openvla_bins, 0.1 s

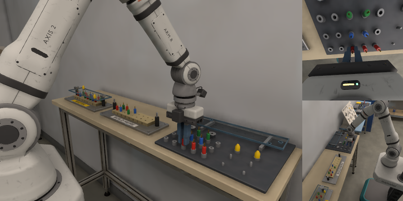R 107 130 700, 2 96 29, 72 19 -67, 11. Base. Camera 373, -1 -96 -29

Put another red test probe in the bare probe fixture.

128 120 126 128 128 128 0 128 128 128
